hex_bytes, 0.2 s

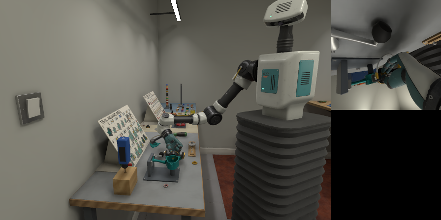R 31 434 915, -2 -3 -100, 63 77 -4, 8, tips 14 37 123, 23 55 123, 6 63 125, -10 43 56, -22 42 51. Base. Camera 1300, 0 21 98, 100 2 0

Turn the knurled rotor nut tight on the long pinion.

82D7F67BF7F682E806FFF800800800800800800800800800800800800800800800800800800
